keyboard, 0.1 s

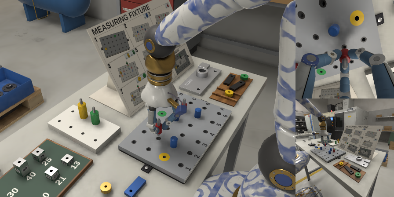R 26 521 577, 0 100 0, -100 0 -4, 14, tips 0 -15 146, 13 7 146, -13 8 146. Base. Camera 593, 0 60 80, 100 1 0

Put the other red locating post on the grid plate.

> a1 f1 w1 x14
